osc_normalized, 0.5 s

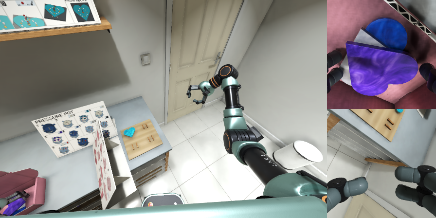R 624 -201 1155, 12 60 -79, 44 68 58, 28, tips 0 -23 130, 12 22 131, -12 23 131. L 171 807 830, 10 20 -97, -89 46 0, 93, tips 0 55 145, 12 -55 147, -12 -55 146. Base. Head -3 48. Camera 132 -2 1620, 67 -4 -75, -5 -100 0

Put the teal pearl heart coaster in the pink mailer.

[0.000, 0.000, 0.000, 0.000, 0.000, 0.000, 0.56, 0.000, 0.000, 0.000, 0.000, 0.000, 0.000, 0.000, 0.000, 0.000, 0.006, 0.010, 0.118, 0.000, 0.000, 0.000, -0.47, 0.000, 0.000, 0.000, 0.000, 0.000, 0.000, 0.000, 0.000, 0.000, 0.000, 0.000, 0.000, 0.000, 0.000]
